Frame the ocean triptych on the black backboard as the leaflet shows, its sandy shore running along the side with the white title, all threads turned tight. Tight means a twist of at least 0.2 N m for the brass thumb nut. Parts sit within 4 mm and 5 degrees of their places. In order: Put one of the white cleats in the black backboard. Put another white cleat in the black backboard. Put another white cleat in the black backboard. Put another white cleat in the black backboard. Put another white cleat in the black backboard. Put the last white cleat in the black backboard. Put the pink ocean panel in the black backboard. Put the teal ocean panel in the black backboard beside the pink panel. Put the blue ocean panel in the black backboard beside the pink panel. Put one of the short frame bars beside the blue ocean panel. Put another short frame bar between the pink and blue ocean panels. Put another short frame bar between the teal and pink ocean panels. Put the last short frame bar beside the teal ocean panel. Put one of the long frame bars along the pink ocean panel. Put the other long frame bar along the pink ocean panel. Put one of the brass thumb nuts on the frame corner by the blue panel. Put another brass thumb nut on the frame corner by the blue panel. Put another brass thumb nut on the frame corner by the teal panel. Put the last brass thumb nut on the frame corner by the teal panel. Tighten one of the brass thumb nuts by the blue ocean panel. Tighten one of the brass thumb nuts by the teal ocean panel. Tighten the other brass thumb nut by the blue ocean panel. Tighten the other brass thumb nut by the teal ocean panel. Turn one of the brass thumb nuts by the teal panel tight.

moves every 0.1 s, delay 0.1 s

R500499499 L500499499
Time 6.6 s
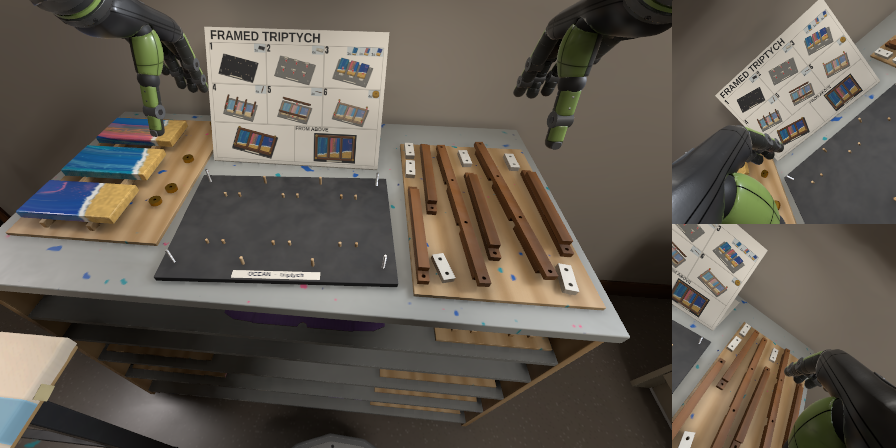C548 R560547339500600500515500599096t515488623i521606624m504606625r487607622l472604602e614531276 L447553353500600499486499401096t515512623i521394624m504394625r487393622l472396602e386543296 E508548

B501500504
B503501513
R500499499 B505502526
B508503539
B510503550
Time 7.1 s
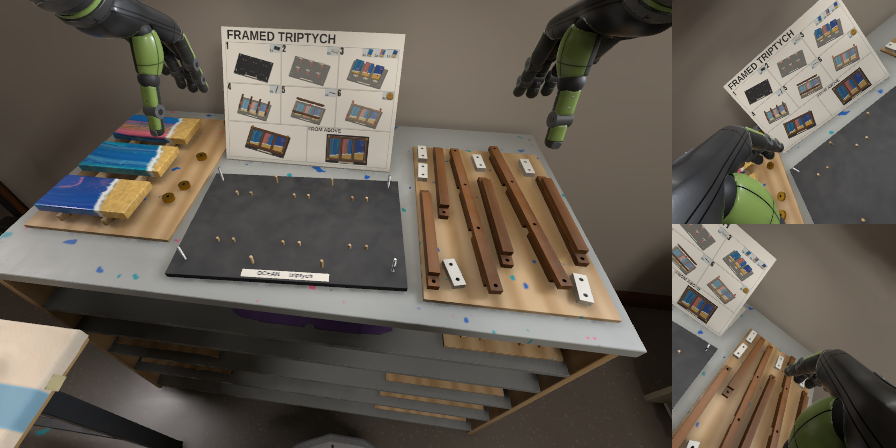C548 R560547339500600500515500599096t515488623i521606624m504606625r487607622l472604602e614531275 L446553353500600499486499401096t515512623i521394624m504394625r487393622l472396602e387543298 E508548

B512504560
B514505567
B515506572
B515506574
B515506574
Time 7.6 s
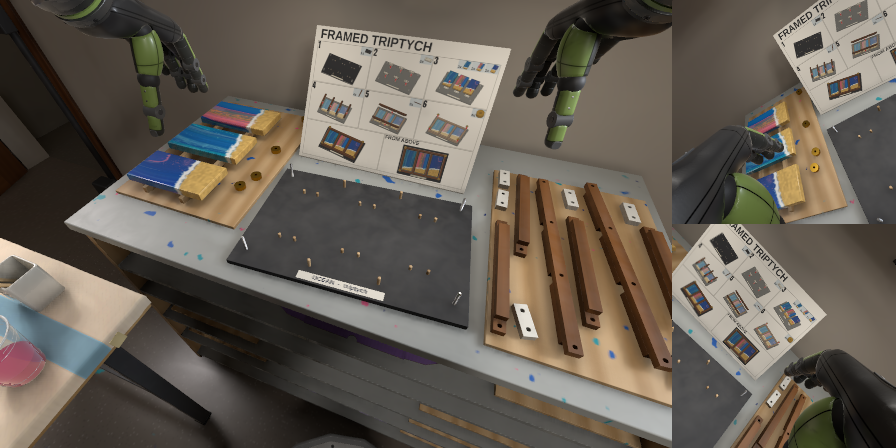C548 R560547339500600500515500599096t515488623i521606624m504606625r487607622l472604602e615531272 L446553353500600499486499401096t515512623i521394624m504394625r487393622l472396602e388543298 E508548

B514505574
B513505568
B512505561
B511504551
B509503541
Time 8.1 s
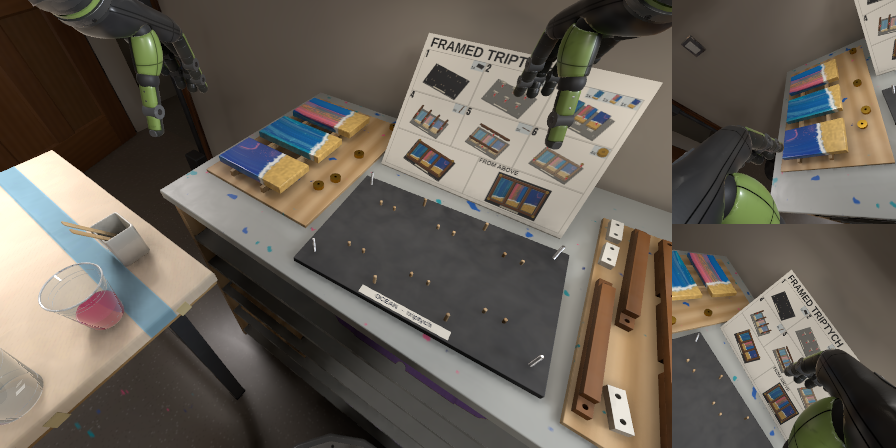C548 R560547339500600500515500599096t515488623i521606624m504606625r487607622l472604602e615531273 L446553352500600499486499401096t515512623i521394624m504394625r487393622l472396602e387543298 E508548

B506502530
B503501517
hold
hold
hold
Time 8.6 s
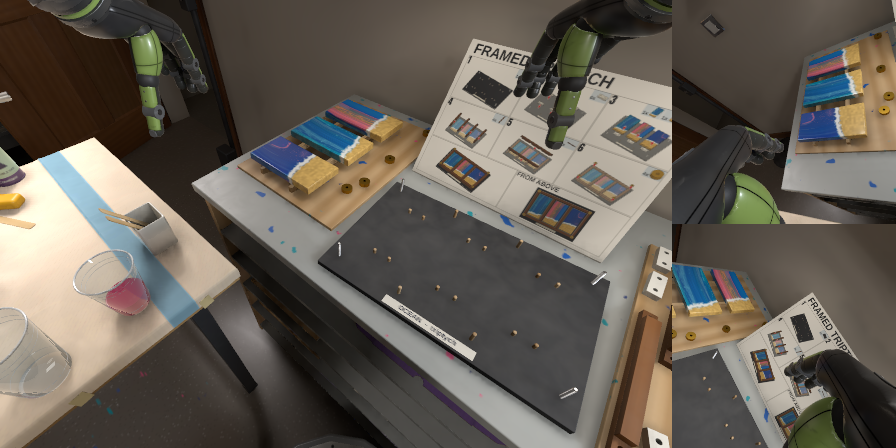C548 R560547339500600500515500599096t515488623i521606624m504606625r487607622l472604602e614531276 L446553352500600499486499401096t515512623i521394624m504394625r487393622l472396602e386543296 E508548

hold
hold
hold
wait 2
E494500
E473501
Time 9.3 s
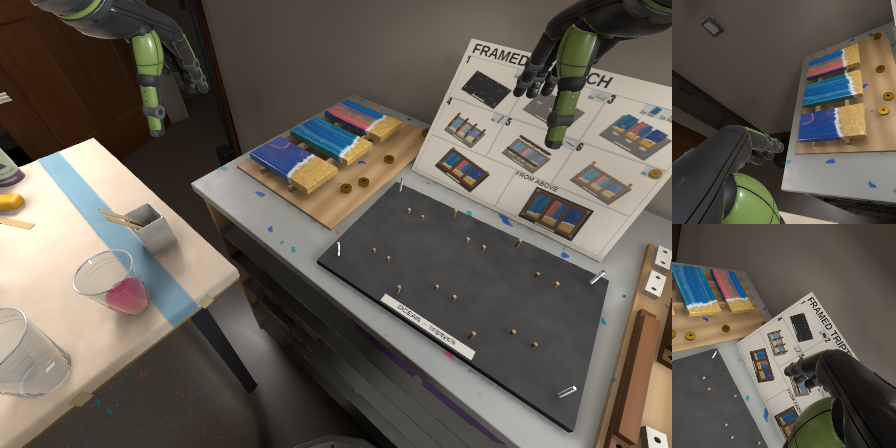C548 R560547339500600500515500599096t515488623i521606624m504606625r487607622l472604602e614531277 L446553353500600499486499401096t515512623i521394624m504394625r487393622l472396602e386543296 E508548

E441503
E407504
E383505
E372505
E377505
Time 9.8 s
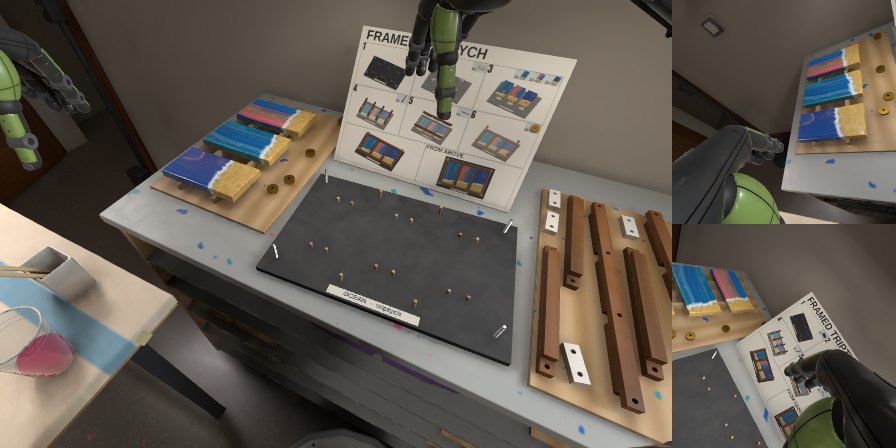C549 R521547353500600500481500598096t515488623i521606624m504606625r487607622l472604602e593531312 L410553329501600499520499402096t515512623i521394624m504394625r487393622l472396602e371543255 E489549

E397505
E430503
hold
hold
hold
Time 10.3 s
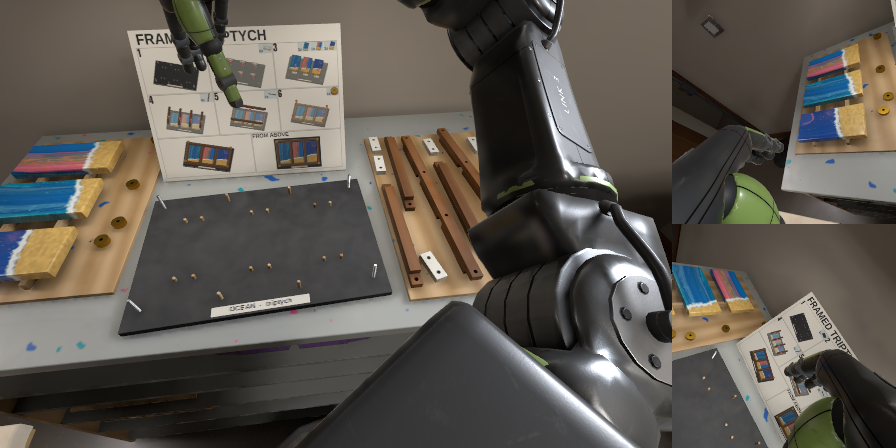C550 R460547349500600500436500577096t515488623i521606624m504606625r487607622l472604602e542531348 L374553273501600499565499424096t515512623i521394624m504394625r487393622l472396602e376543191 E460550

hold
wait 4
Ri501500500r500489501l500498501
Ri502500500m501500500r500458494l502476507
Rm502500500r502436467l506446496
Ri502500500m502500500r503448447l507438468
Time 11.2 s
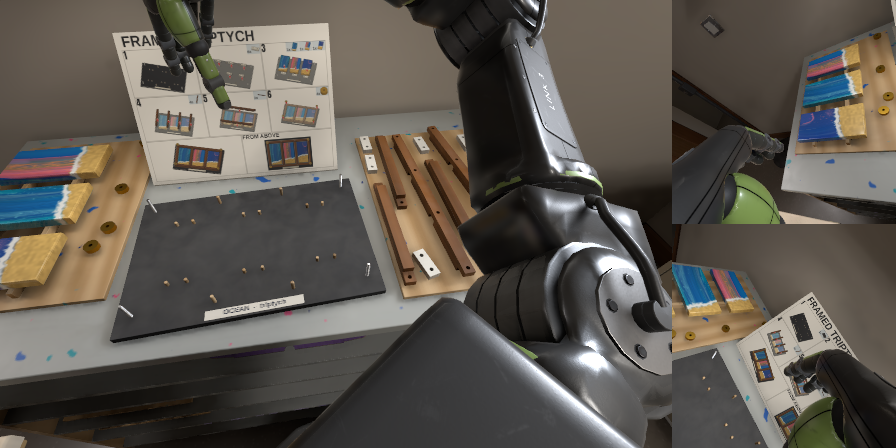C550 R458547349500600500434500576096t515488623i522605624m504606625r487591622l472598605e540531349 L374553271501600499566499425096t515512623i521394624m504394625r487393622l472396602e377543189 E459550

Rr502475456l504462454
Rr501496479l502488462
Rl500500484
Rt500501501i500499501m500499500r500501495l501500494
R510503505500505500500t500504501i500497501m500498500r500501495 L503508497
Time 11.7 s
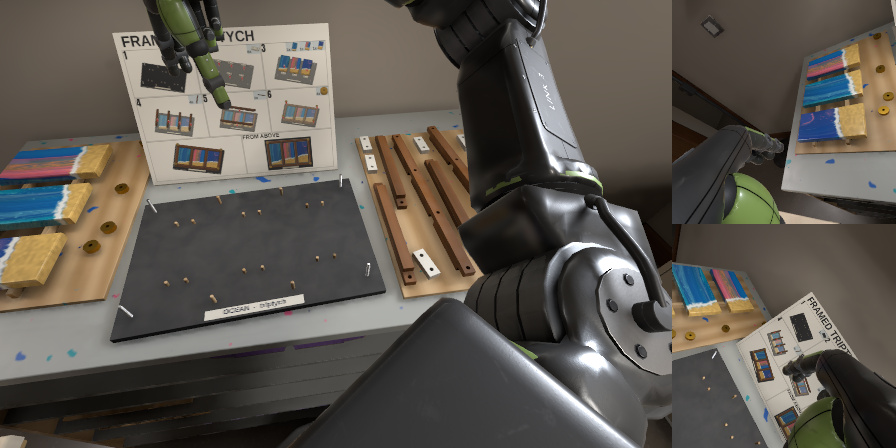C550 R458547349500600500434500576096t515488623i524605624m506606625r490539571l479539562e540531349 L374553271501600499566499425096t515512623i521394624m504394625r487393622l472396602e377543189 E459550

R525510513500512500500t500508502i500493502m500496501l501500497 L507522494
R539515521500518500500t500505501i500499500m500499500l500501500 L510532491
R547518526500521500500t500508502i500501500m500498500r500501499l500500499 L511533491501500501500
R550520528500524500500t500502500i500502499m500496500r500501500l500500501 L510529492
R550521528500524500500t500502500i500501499m500496500 L507522494
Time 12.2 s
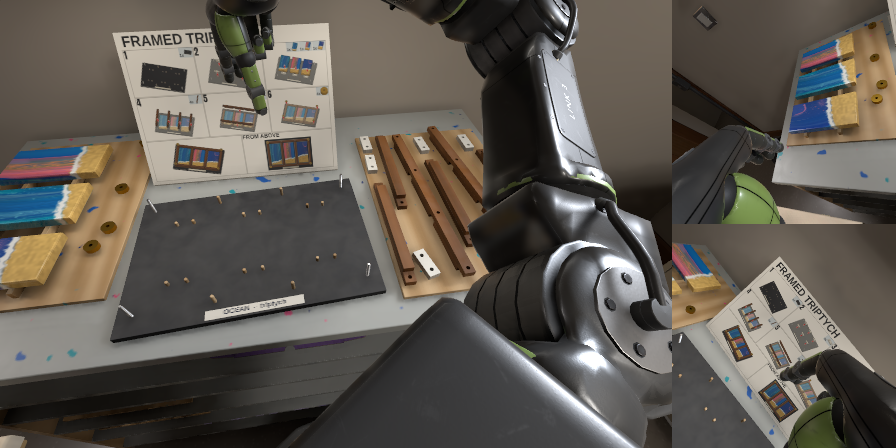C550 R473553357499600500455500589091t515495625i524598627m506604626r490540566l479539559e553535349 L377565268500600500566500425096t515512623i521394624m504394625r487393622l472396602e378548182 E459550

R549520528500524500500t500501499i500499499m500496500 L504514496
R549520528500524499500t500502499i500497499m500496499 L502505498
R550521528500524499500t500503500i500497500m500496500
R550521528500525500500t500505500i500495500m500494500
R550521528500525500500t500505500i500495500m500495500
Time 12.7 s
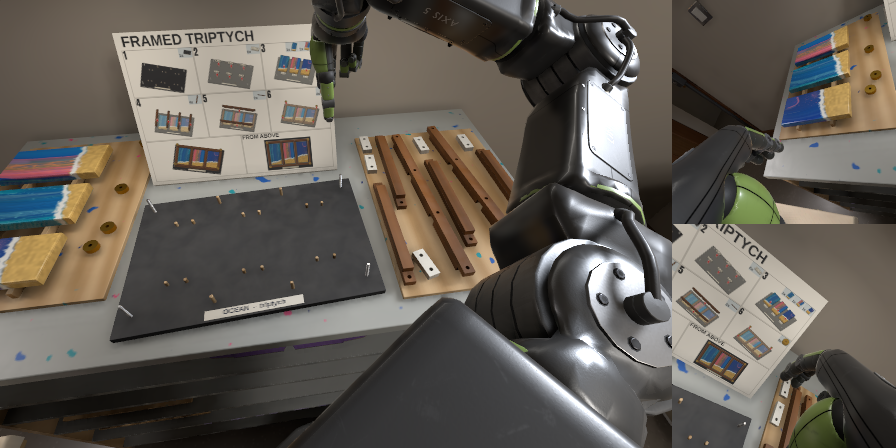C550 R499565372499600500499500600083t515499624i524596625m506597625r490541566l479539559e571544344 L379572267500600500566500425096t515512623i521394624m504394625r487393622l472396602e379550178 E459550

R550520528500524499500i500495500m500494500
R549520528501524499500t500504500i500496500m500495500
R549520528501525499500t500505500i500495500m500495500
R549520528500524500500m500495500
R549520527500524500500t500504500i500495500m500495500
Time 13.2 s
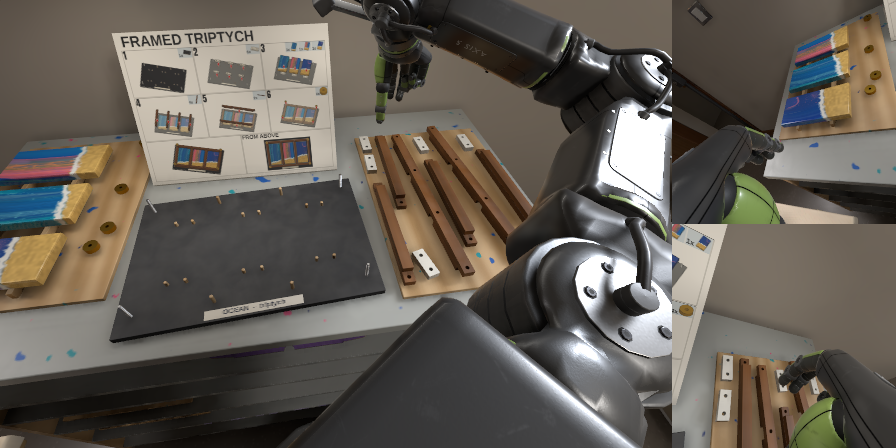C550 R527577388500600500545500589068t515506624i523589626m506589625r490541566l479539559e583550338 L379572267500600500566500425096t515512623i521394624m504394625r487393622l472396602e378550178 E459550

R549520527501524499500t500504500i500495500m500495500
R550520528501525499500t500505500i500494500m500495500
R549520528500525500500i500495500m500495500
R548520527501524500500t500505500i500494500m500495500
R549520527501524499500i500495500m500495500
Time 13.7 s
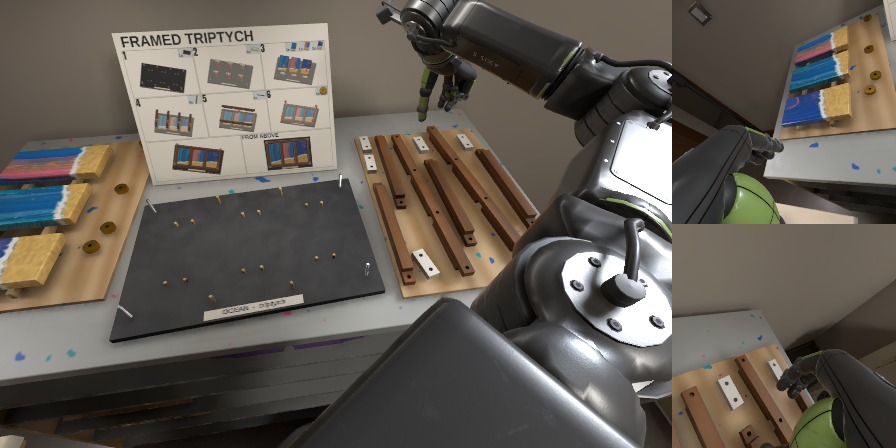C550 R554588403500600499580501560054t516512624i523581625m506581625r490541566l479539559e586552335 L379572267500600500566500425096t515512623i521394624m504394625r487393622l472396602e378550178 E459550

R548520528501524499500t499505500i500495500m500495500e488499509 Le501500500
R543519525501522500500i500495500m501495500e483499512
R537517522501519500500t500504500i500495500m501495500e480501513
R525517514501513499500t500504500i500496500m500496500e484504511
R512517507501506499500t500504500i500497500m500497500e491504506
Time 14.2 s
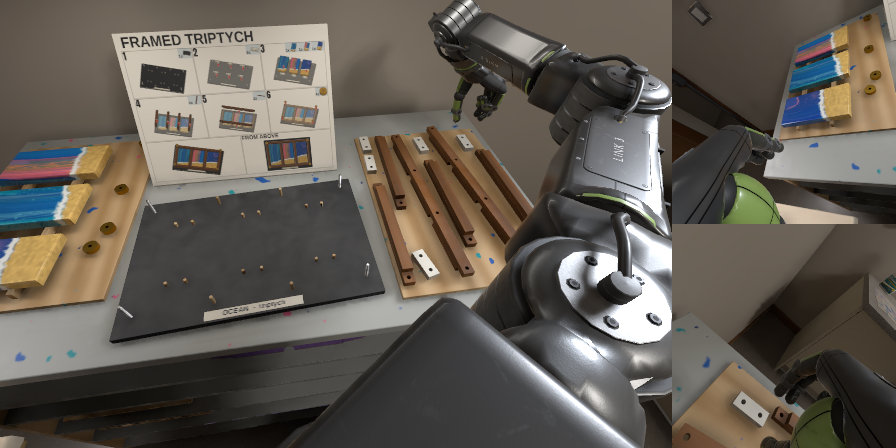C550 R579600417500600499598501521040t515518624i523573625m507573625r490541566l479539560e579553340 L379572267500600500566500425096t515512623i521394624m504394625r487393622l472396602e378551178 E459550

R503513502501502500500t500502500
R500504500t501508499i500495499m500496499r500500498l500500499
R499499499t500503500i500498500m500498500r500499500l500501500
Rt500501500i500501500m500501500l500500501
Rl500500501
